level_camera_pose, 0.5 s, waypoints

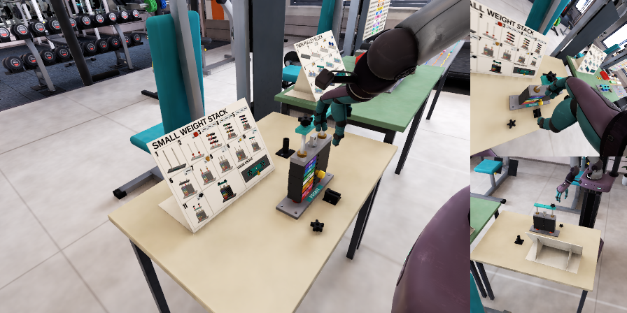R 206 320 561, -1 100 3, -22 -3 97, 52, tips 15 14 125, 24 80 125, 6 80 125, -10 40 66, -21 39 59. Base. Camera 640, -3 56 83, 100 5 0
R552580390499600503478497597052t500500500i500500500m500500500r500500500l500500500 B500500500

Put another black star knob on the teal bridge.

R553626386499600500422499563052r500501499
